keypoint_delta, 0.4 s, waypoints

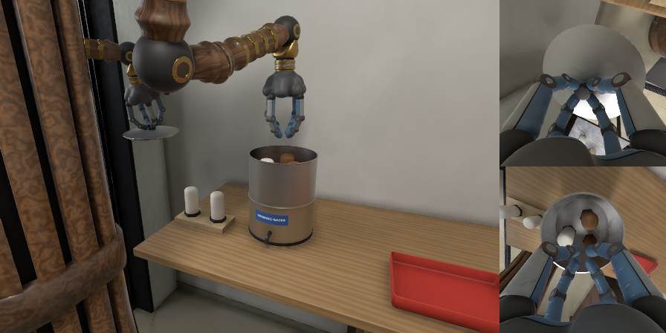R 106 169 875, 2 100 3, 69 1 -72, 23, tips 0 -21 179, 21 0 178, 0 21 179, -21 0 179. L -413 197 1174, 5 95 32, 61 23 -76, 27, tips 0 24 176, 23 0 176, -1 -23 176, -24 0 177. Camera 518, 0 31 95, 100 0 0

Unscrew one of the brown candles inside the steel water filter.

R535581467504500500486499487t500500500i500500500m500500499r500500499 L500500500490497511508503489t500477485i466499476m502535476r537500474
